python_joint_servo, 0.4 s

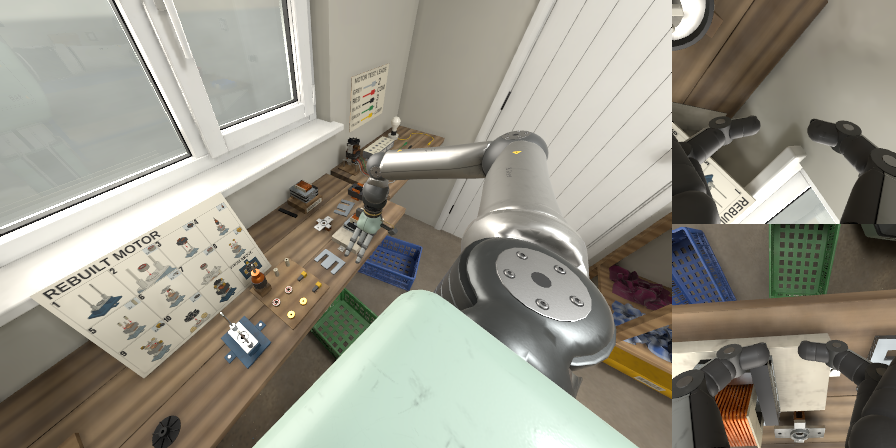R joints 91 78 -113 100 -68 -4 10, 427 -497 44, 1 -1 -100, -18 98 -1, 23, tips 0 -21 129, 23 102 129, 0 19 130, -23 102 130. L joints 130 80 -123 135 -80 -30 13, 496 423 258, 58 26 -77, 44 70 57, 39, tips 0 29 129, 23 -102 130, 0 -27 131, -23 -103 129. Torso joints 734. Base. Head -42 46. Camera 114 -55 682, 51 -47 -72, -67 -74 0
right.servo_j([1.592, 1.362, -1.968, 1.738, -1.193, -0.065, 0.180])
right.gripper.move(0.023)
right.move_thumb(0.000, -0.021, 0.129)
right.move_index(0.023, 0.102, 0.129)
right.move_middle(0.000, 0.019, 0.130)
right.move_ring(-0.023, 0.102, 0.130)
left.servo_j([2.263, 1.394, -2.152, 2.364, -1.403, -0.528, 0.232])
left.gripper.move(0.039)
left.move_thumb(0.000, 0.029, 0.129)
left.move_index(0.023, -0.102, 0.130)
left.move_middle(0.000, -0.027, 0.131)
left.move_ring(-0.023, -0.103, 0.129)
torso.move(0.734)
base.move(0.000, 0.000, 0.000)
head.move(-0.736, 0.801)

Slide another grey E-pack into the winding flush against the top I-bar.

right.servo_j([1.586, 1.319, -1.958, 1.696, -1.193, -0.050, 0.185])
right.gripper.move(0.022)
right.move_thumb(0.000, -0.021, 0.128)
right.move_middle(0.000, 0.020, 0.130)
right.move_ring(-0.023, 0.103, 0.128)
left.servo_j([2.264, 1.395, -2.151, 2.365, -1.404, -0.528, 0.232])
left.move_middle(0.000, -0.028, 0.131)
